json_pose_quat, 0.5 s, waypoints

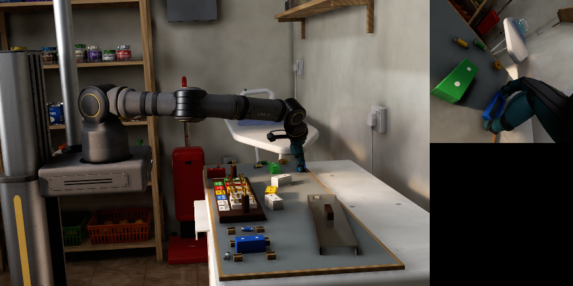R 645 111 23, 17 -4 -98, 24 97 0, 55, tips 13 6 105, 20 73 105, 5 73 105. Base. Camera 304 -1425 399, 5 98 -18, 100 -6 -4
{"arm": {"position": [0.645, 0.111, 0.023], "rotation": [0.088, 0.119, 0.989, -0.009], "gripper": 0.055, "thumb": [0.013, 0.006, 0.105], "index": [0.020, 0.073, 0.105], "middle": [0.005, 0.073, 0.105]}, "base": [0.000, 0.000, 0.000]}

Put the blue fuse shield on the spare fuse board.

{"arm": {"position": [0.644, 0.110, 0.032], "rotation": [0.088, 0.123, 0.988, -0.009], "gripper": 0.037, "thumb": [0.015, 0.034, 0.100], "index": [0.019, 0.057, 0.103], "middle": [0.005, 0.058, 0.102]}}
